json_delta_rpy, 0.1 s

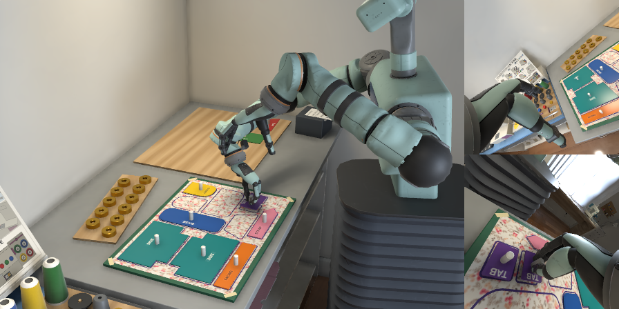R 439 18 38, 0 0 -100, -74 67 0, 5, tips 12 30 104, 20 48 106, 6 48 105. L 418 375 372, 0 0 -100, -100 0 0, 81, tips 13 10 103, 18 -89 104, 3 -90 105. Base. Camera 327 1431 885, 10 -89 -44, -99 -12 0

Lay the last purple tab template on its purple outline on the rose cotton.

{"right": {"position": {"x": 0.4, "y": 0.0, "z": -3.3}, "rotation": {"roll": 0.2, "pitch": -0.1, "yaw": 0.3}, "grip": 0.00}}
